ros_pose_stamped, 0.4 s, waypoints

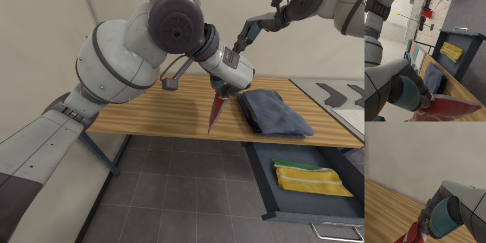R 911 -198 1164, 16 41 -90, 95 16 25, 0, tips 20 44 154, 31 61 154, 6 63 156. L 584 -93 1125, 61 -9 -79, 15 99 0, 0, tips 19 -52 154, 30 -64 155, 5 -64 155. Base. Head 5 45. Camera 235 7 1329, 70 6 -71, 9 -100 0
right_pose: {position: {x: 0.9115, y: -0.1982, z: 1.1636}, orientation: {x: -0.610, y: -0.760, z: -0.215, w: 0.065}}
right_gripper: {position: 0.0000}
right_thumb: {thumb_x: 0.0199, thumb_y: 0.0435, thumb_z: 0.1541}
right_index: {index_x: 0.0314, index_y: 0.0605, index_z: 0.1543}
right_middle: {middle_x: 0.0055, middle_y: 0.0633, middle_z: 0.1555}
left_pose: {position: {x: 0.5836, y: -0.0930, z: 1.1248}, orientation: {x: 0.070, y: 0.944, z: -0.025, w: 0.323}}
left_gripper: {position: 0.0000}
left_thumb: {thumb_x: 0.0187, thumb_y: -0.0519, thumb_z: 0.1539}
left_index: {index_x: 0.0295, index_y: -0.0644, index_z: 0.1554}
left_middle: {middle_x: 0.0051, middle_y: -0.0640, middle_z: 0.1551}
base: {forward: 0.0000, left: 0.0000, turn_left: 0.000}
head: {pan: 0.087, tilt: 0.785}

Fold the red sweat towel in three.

right_pose: {position: {x: 0.9167, y: -0.1930, z: 1.1616}, orientation: {x: -0.603, y: -0.764, z: -0.221, w: 0.063}}
right_thumb: {thumb_x: 0.0250, thumb_y: 0.0776, thumb_z: 0.1402}
right_index: {index_x: 0.0280, index_y: 0.0408, index_z: 0.1453}
right_middle: {middle_x: 0.0068, middle_y: 0.0514, middle_z: 0.1492}
left_pose: {position: {x: 0.5831, y: -0.1024, z: 1.1234}, orientation: {x: 0.048, y: 0.945, z: -0.017, w: 0.322}}
left_thumb: {thumb_x: 0.0248, thumb_y: -0.0844, thumb_z: 0.1403}
left_index: {index_x: 0.0286, index_y: -0.0427, index_z: 0.1458}
left_middle: {middle_x: 0.0065, middle_y: -0.0539, middle_z: 0.1497}
